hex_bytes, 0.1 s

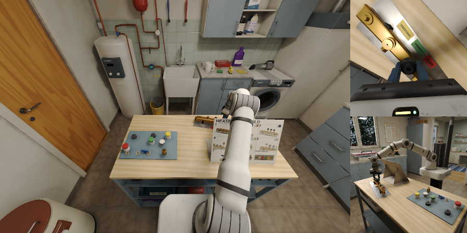R 412 668 706, 0 100 0, -75 0 -66, 37. Base. Head 0 42. Camera 753, 0 67 74, 100 0 0

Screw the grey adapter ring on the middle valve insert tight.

8008008008007FFAA6FFC800800800800800
